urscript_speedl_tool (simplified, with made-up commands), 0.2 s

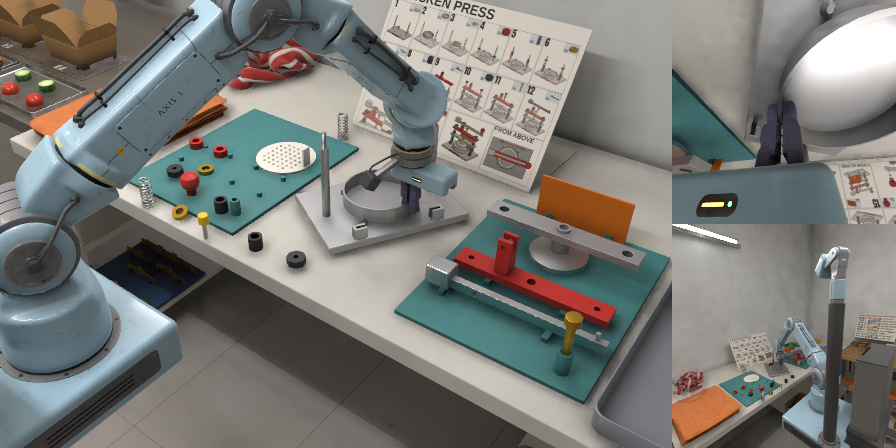R 112 691 1000, 0 100 0, -78 0 62, 4. Base. Camera 1580, -1 59 81, 100 2 0

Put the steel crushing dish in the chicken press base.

speedl(in_tool([0.001, -0.003, 0.006, 0.01, 0.00, 0.00]), a=5)
rq_move(189)
set_base([0.000, 0.000, 0.00])
